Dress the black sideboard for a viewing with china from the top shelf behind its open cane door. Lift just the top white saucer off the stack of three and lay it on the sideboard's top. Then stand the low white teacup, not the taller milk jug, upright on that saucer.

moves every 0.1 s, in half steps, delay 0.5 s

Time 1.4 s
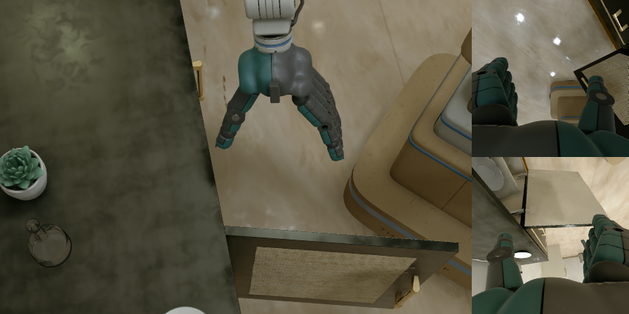C569 R524806377511586451599489503156t500404681i543593684m514593684r486593684l457593684e527746492 L619851258500600500417500556156t500597680i543407683m514407683r486407683l457407683e672812316

R505522497464496512500
R507520503466502514500
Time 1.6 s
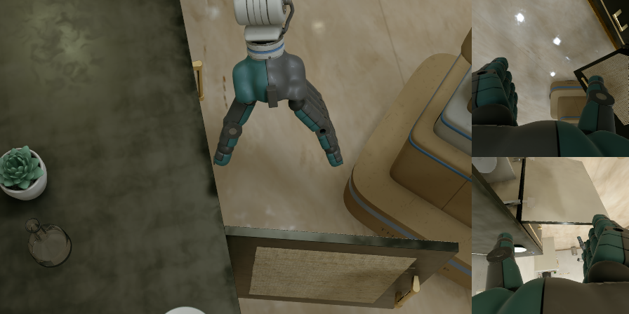C569 R524810373514580442599492513156t500404681i543593684m514593684r486593684l457593684e527749494 L619850258500600500417500556156t500597680i543407683m514407683r486407683l457407683e672812316

R512518509467508516500
R516514517469512517500
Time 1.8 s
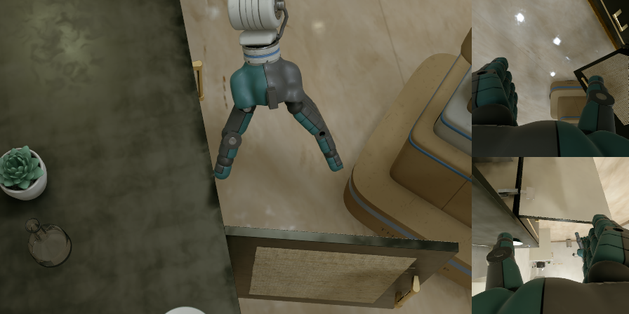C569 R523814370516572433598497520156t500404681i543593684m514593684r486593684l457593684e528750495 L619850258500600500417500556156t500597680i543407683m514407683r486407683l457407683e672812316

R525510527471516515500
R535504537471518509500
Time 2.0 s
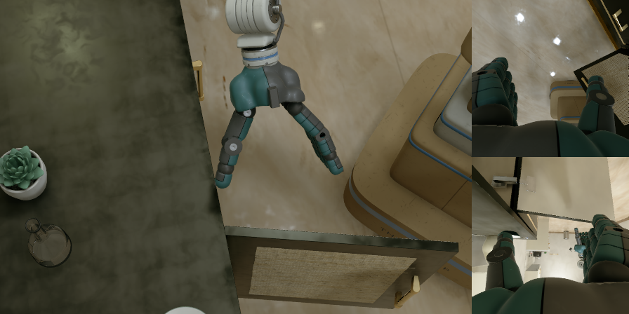C569 R523817368516563424597504523156t500404681i543593684m514593684r486593684l457593684e528753497 L619850258500600500417500556156t500597680i543407683m514407683r486407683l457407683e672812316

R534508552474524504500
R527518566481530498500
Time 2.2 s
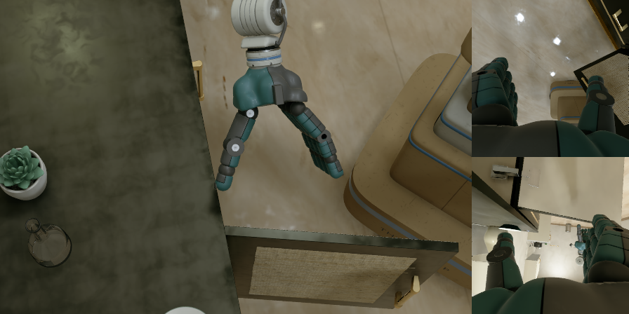C569 R524820367511553416597512521156t500404681i543593684m514593684r486593684l457593684e529756500 L619850258500600500417500556156t500597680i543407683m514407683r486407683l457407683e672812316

R515534575488532492500
R505546577493534489500
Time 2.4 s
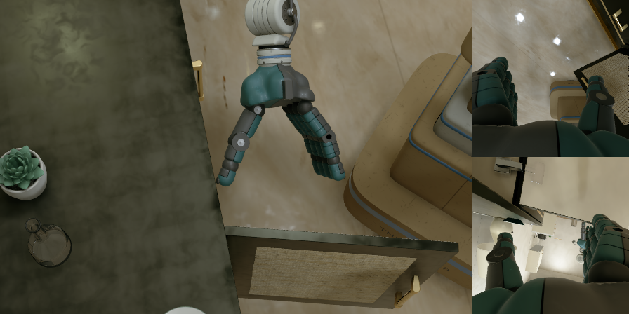C569 R526822369504543410597521514156t500404681i543593684m514593684r486593684l457593684e531759503 L619850258500600500417500556156t500597680i543407683m514407683r486407683l457407683e672812316

R499556576500536490500
R494560573502534489500
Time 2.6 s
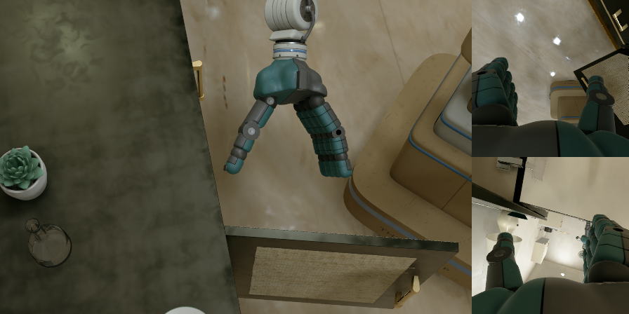C569 R530823372496533406597524504156t500404681i543593684m514593684r486593684l457593684e534762508 L619850258500600500417500556156t500597680i543407683m514407683r486407683l457407683e672812316

R486558565502534489500
R478556556502536489500
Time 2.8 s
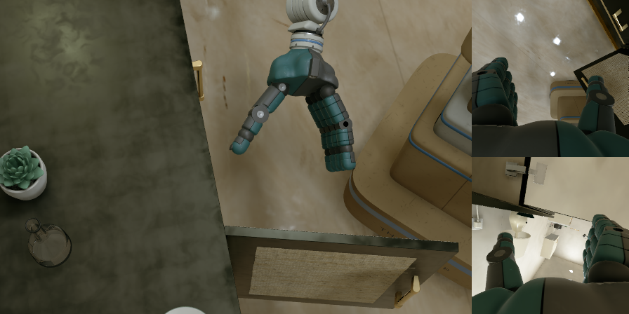C569 R532827380484527405597523491156t500404681i543593684m514593684r486593684l457593684e540769515 L619850258500600500417500556156t500597680i543407683m514407683r486407683l457407683e672812316

R471552544502536489500
R465552535504536489500
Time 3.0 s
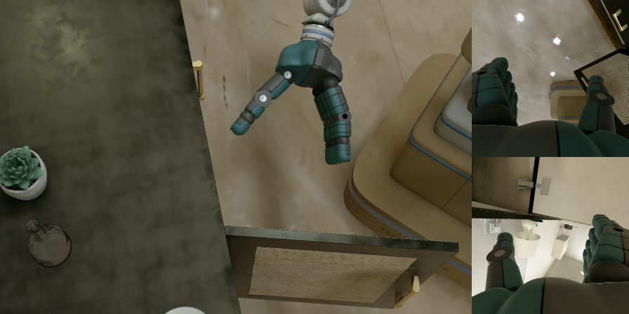C569 R532833388473526407595519477156t500404681i543593684m514593684r486593684l457593684e551780524 L619850258500600500417500556156t500597680i543407683m514407683r486407683l457407683e672812316

R458554524503534487500
R456556514503532487500
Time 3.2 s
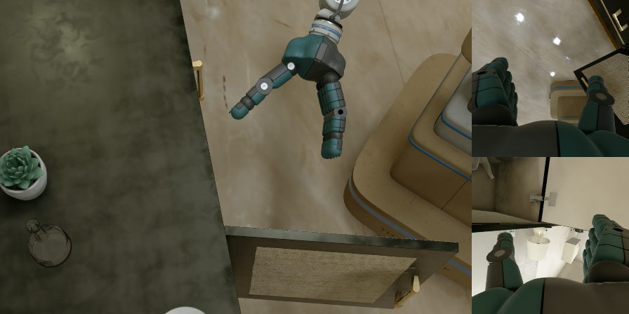C569 R531840396461527412592515464156t500404681i543593684m514593684r486593684l457593684e565791531 L619850258500600500417500556156t500597680i543407683m514407683r486407683l457407683e672812316

R453560502507532484500
R452562488508532480500
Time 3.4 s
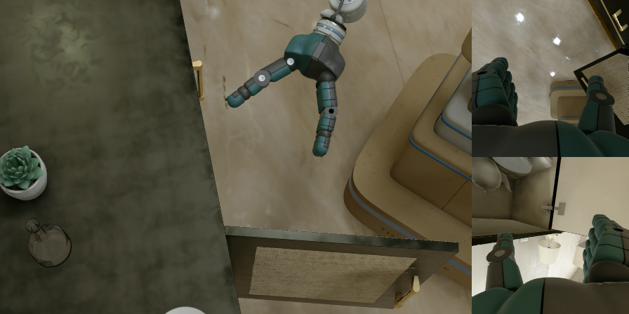C569 R527846402450529418587512452156t500404681i543593684m514593684r486593684l457593684e579801533 L619850258500600500417500555156t500597680i543407683m514407683r486407683l457407683e672812316

R454558478507528478500
R456550471509524477500
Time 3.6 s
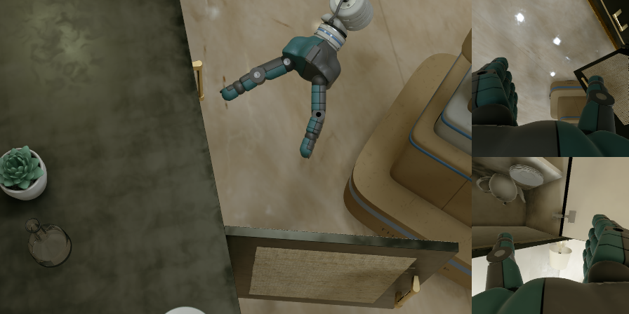C569 R523852405441532426580509440156t500404681i543593684m514593684r486593684l457593684e589811531 L619850258500600500417500556156t500597680i543407683m514407683r486407683l457407683e672812316

R464538469510518481500
R473524473507514486500
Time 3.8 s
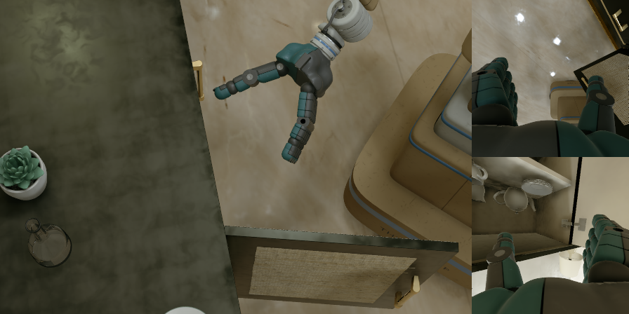C569 R517859406434535434572506431156t500404681i543593684m514593684r486593684l457593684e595820526 L619850258500600500417500556156t500597680i543407683m514407683r486407683l457407683e671812316

R483512481506510488500
R489504486505506493500
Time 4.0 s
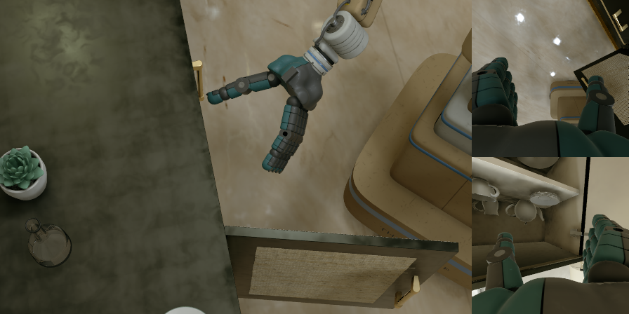C569 R512867404429542443563502423156t500404681i543593684m514593684r486593684l457593684e596829518 L619850258500600500417500556156t500597680i543407683m514407683r486407683l457407683e671812316

R492500494501504496500
R498498498500502498500
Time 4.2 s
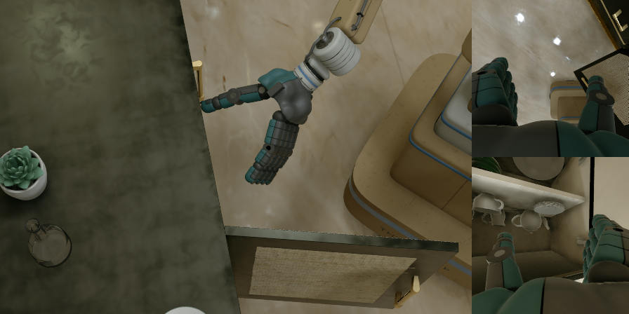C569 R507873401429550451557500418156t500404681i543593684m514593684r486593684l457593684e593836509 L619850258500600500417500556156t500597680i543407683m514407683r486407683l457407683e672812316

hold
hold
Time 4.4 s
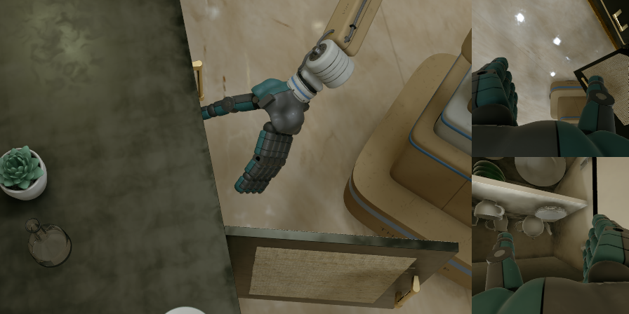C569 R504875398429555456553500415156t500404681i543593684m514593684r486593684l457593684e590840503 L619851258500600500417500556156t500597680i543407683m514407683r486407683l457407683e672812316

hold
hold
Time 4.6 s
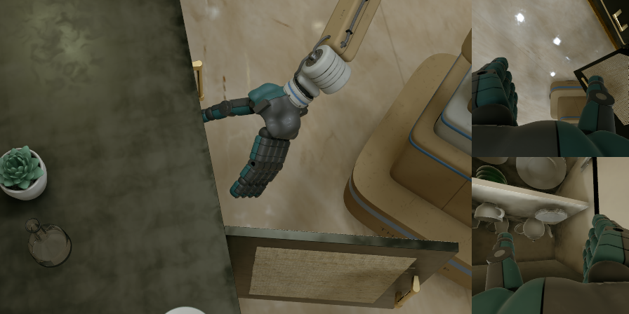C569 R502876397429557458551500414156t500404681i543593684m514593684r486593684l457593684e588841499 L619850258500600500417500556156t500597680i543407683m514407683r486407683l457407683e672812316

R502496502
R502494502
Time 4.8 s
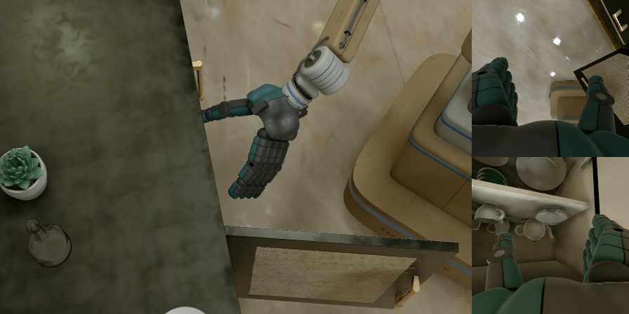C569 R502876397429557458551500414156t500404681i543593684m514593684r486593684l457593684e587841499 L619850258500600500417500556156t500597680i543407683m514407683r486407683l457407683e672812316

hold
R502494502
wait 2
R472500486496506499500
R442502472489512498500
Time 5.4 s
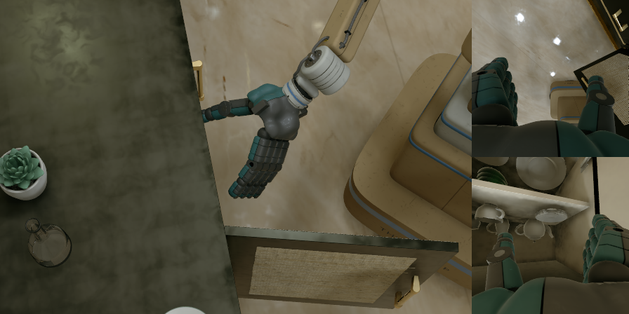C569 R502876397429557458551500414156t500404681i543593684m514593684r486593684l457593684e587841499 L619850258500600500417500556156t500597680i543407683m514407683r486407683l457407683e672812316

R424500462485516497500
R417498459483518496500
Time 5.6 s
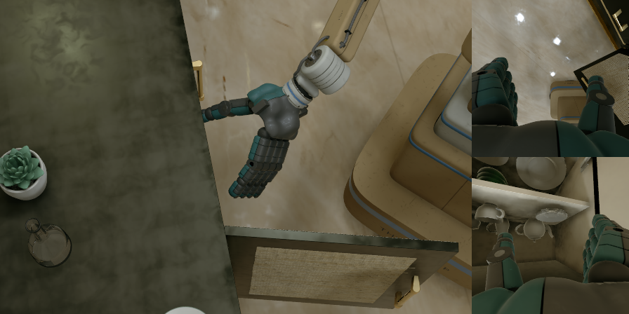C569 R502876397429557458551500414156t500404681i543593684m514593684r486593684l457593684e587841499 L619850258500600500417500556156t500597680i543407683m514407683r486407683l457407683e672812316

R418510455484518493500
R423528452488518494500
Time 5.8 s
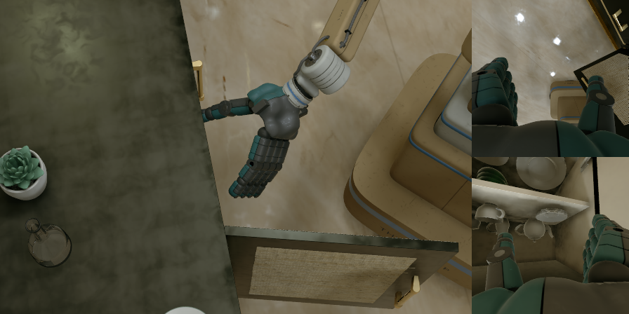C569 R502876397429557458550499413156t500404681i543593684m514593684r486593684l457593684e587841499 L619850258500600500417500556156t500597680i543407683m514407683r486407683l457407683e672812316

R430540446490518494500
R437546447492516494500
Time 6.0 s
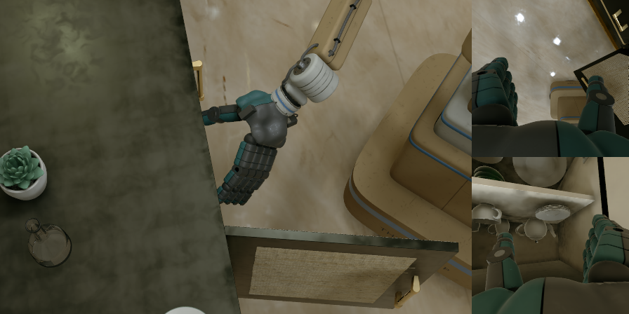C569 R494877393428556460545494411156t500404681i543593684m514593684r486593684l457593684e582842495 L619851258500600500417500556156t500597680i543407683m514407683r486407683l457407683e672812316

R444542453494512493500
R453534464497508495500
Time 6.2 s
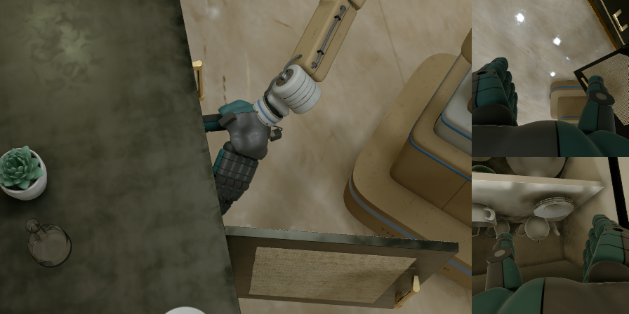C569 R484877388426555461539487409156t500404681i543593684m514593684r486593684l457593684e575842489 L619850258500600500417500556156t500597680i543407683m514407683r486407683l457407683e672812316

R464520475
R472510484500502500500
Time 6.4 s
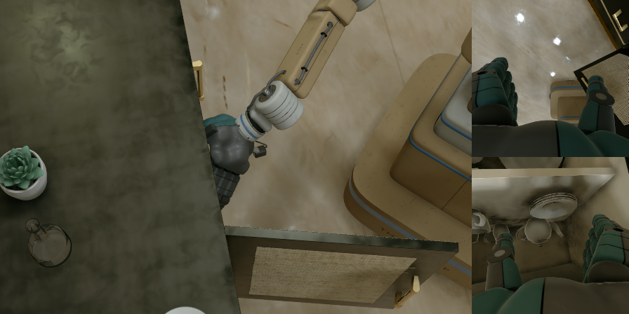C569 R475881382425555464532483407156t500404681i543593684m514593684r486593684l457593684e570843480 L619850258500600500417500556156t500597680i543407683m514407683r486407683l457407683e672812316

R480504492
R488500492
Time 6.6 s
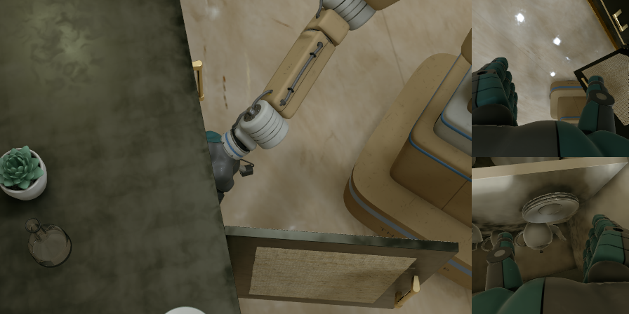C569 R468887377424556467526479406156t500404681i543593684m514593684r486593684l457593684e566844470 L619851258500600500417500556156t500597680i543407683m514407683r486407683l457407683e672812316

R491498498
R495496497
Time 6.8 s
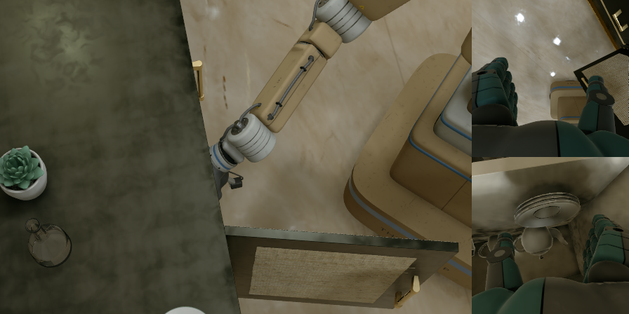C569 R462890373424557468523478405156t500404681i543593684m514593684r486593684l457593684e563844462 L619851258500600500417500556156t500597680i543407683m514407683r486407683l457407683e672812316

R498498500
hold
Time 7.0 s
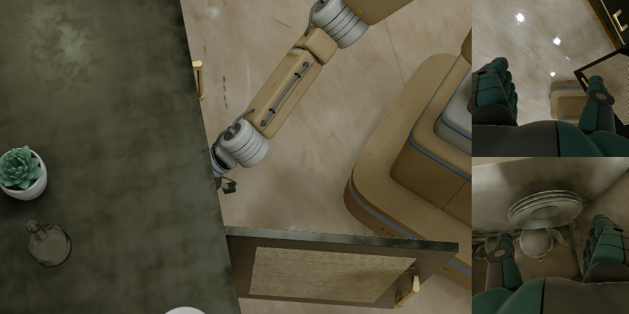C569 R459891372424557469522478405156t500404681i543593684m514593684r486593684l457593684e561843459 L619850258500600500417500555156t500597680i543407683m514407683r486407683l457407683e672812316

hold
hold
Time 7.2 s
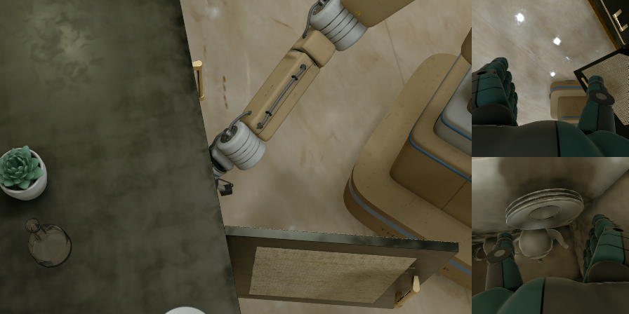C569 R458892371424557469522478405156t500404681i543593684m514593684r486593684l457593684e560843457 L619851258500600500417500555156t500597680i543407683m514407683r486407683l457407683e672812316

hold
R500508502
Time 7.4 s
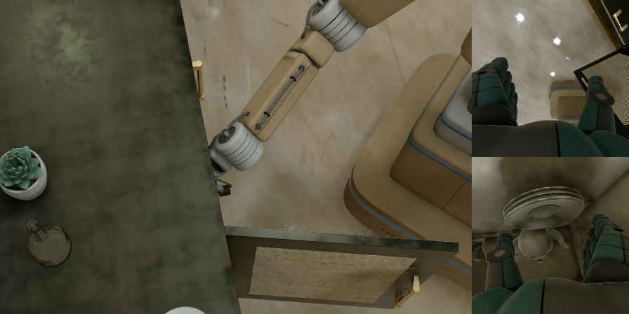C569 R457892371424557469522478405156t500404681i543593684m514593684r486593684l457593684e559842456 L619850258500600500417500556156t500597680i543407683m514407683r486407683l457407683e672812316

R499520504
R499524504500500498500
R501520504
R502514502
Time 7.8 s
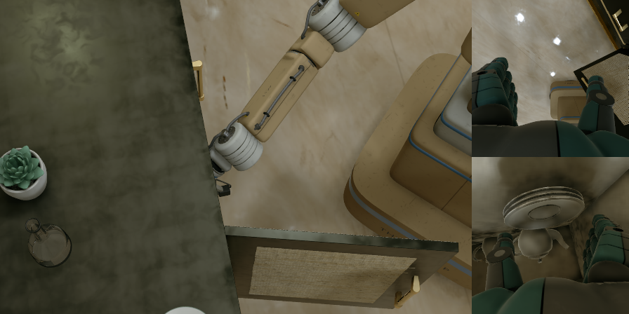C569 R457892371424557469522478405156t500404681i543593684m514593684r486593684l457593684e559842456 L619850258500600500417500556156t500597680i543407683m514407683r486407683l457407683e672812316

R502508502
hold
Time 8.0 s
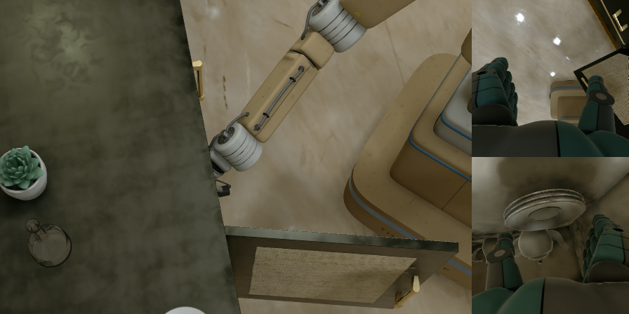C569 R456894371424557469522478405156t500404681i543593684m514593684r486593684l457593684e559842456 L619850258500600500417500556156t500597680i543407683m514407683r486407683l457407683e672812316

hold
hold
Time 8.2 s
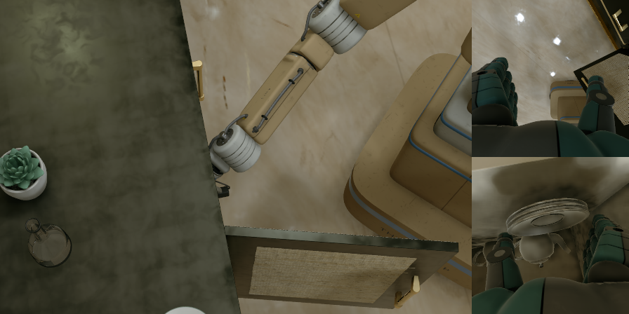C569 R456897371424558469522477405156t500404681i543593684m514593684r486593684l457593684e559842455 L619850258500600500417500556156t500597680i543407683m514407683r486407683l457407683e672812316

hold
hold
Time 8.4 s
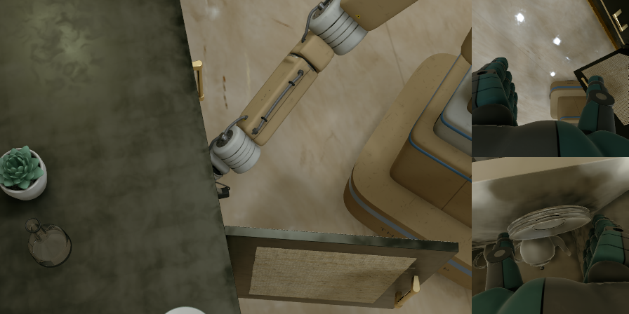C569 R456899371425558469522477405156t500404681i543593684m514593684r486593684l457593684e560843455 L619850258500600500417500556156t500597680i543407683m514407683r486407683l457407683e672812316

R502494500
hold
hold
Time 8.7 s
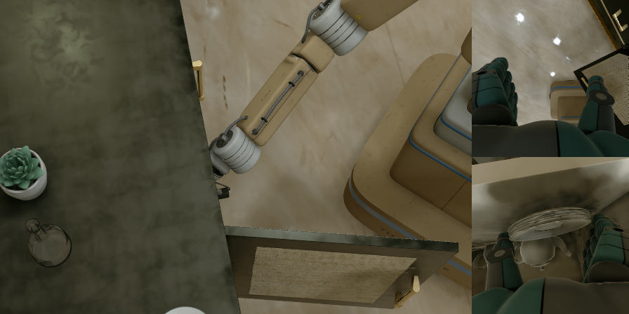C569 R456899372425558469522477405156t500404681i543593684m514593684r486593684l457593684e560843454 L619851258500600500417500556156t500597680i543407683m514407683r486407683l457407683e672812316

hold
Rt500505500i500495500m500495500r500495500l500495500
Rt500511500i500489500m500489500r500489500l500489500
Rt500511500i500488500m500488500r500488500l500488500
Rt500510499i500489499m500489499r500489499l500489499
Rt500498500i500503500m500503500r500503500l500503500
Rt500500502i500504501m500504501r500504501l500504501
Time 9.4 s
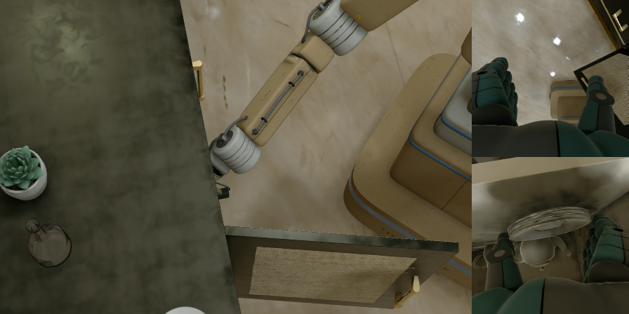C569 R456899371425558469522477405156t500404681i543593684m514593684r486593684l457593684e560843454 L619850258500600500417500556156t500597680i543407683m514407683r486407683l457407683e672812316

Rt500504503i500497501m500497501r500497501l500497501
Rt500510502
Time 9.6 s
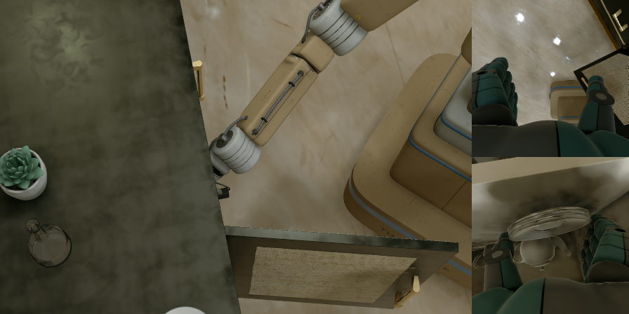C569 R456899371425558469522477405151t500410681i543586684m514586684r486586684l457586684e560843454 L619850258500600500417500556156t500597680i543407683m514407683r486407683l457407683e672812316

R500492502t500511501i500493500m500493500r500493500l500493500
R500488502t500510501
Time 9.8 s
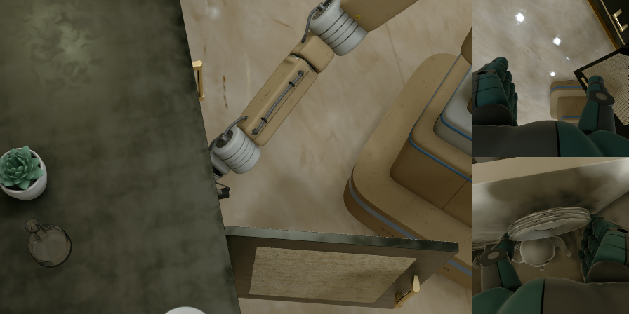C569 R456899371425558469522477405141t500414681i543581683m514581683r486581683l457581683e560843454 L619850258500600500417500556156t500597680i543407683m514407683r486407683l457407683e672812316

R502482500t500510502i500496501m500496501r500496501l500496501
R502476500t500510502i500495501m500495501r500495501l500495501
